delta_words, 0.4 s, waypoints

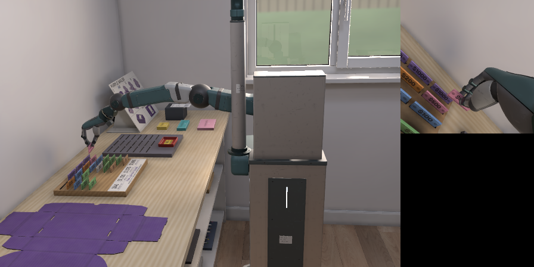R -505 604 1774, -15 98 11, -98 -16 12, 0, tips 15 40 124, 24 53 126, 6 54 125. Base. Camera 698, -1 31 95, 100 4 0

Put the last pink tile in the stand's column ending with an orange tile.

Rt501507498i499496499m500498499 B377500500
